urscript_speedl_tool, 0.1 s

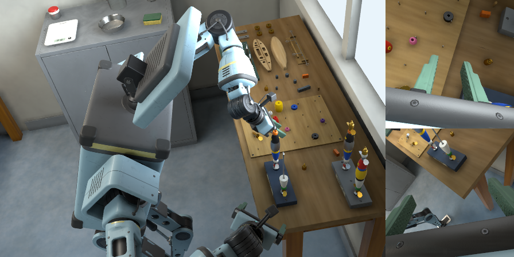R 36 1054 695, 28 60 75, 82 26 -51, 110. L 139 1150 1116, 61 78 15, 22 1 -98, 35. Base. Camera 2126, -11 70 71, 99 15 0

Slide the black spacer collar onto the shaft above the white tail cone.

speedl(in_tool([0.000, 0.000, 0.000, 0.00, 0.00, 0.00]), a=5) # right
rq_move(0) # right
speedl(in_tool([0.144, -0.018, 0.193, 0.19, -0.03, -0.24]), a=5) # left
rq_move(173) # left
set_base([0.000, 0.000, 0.00])
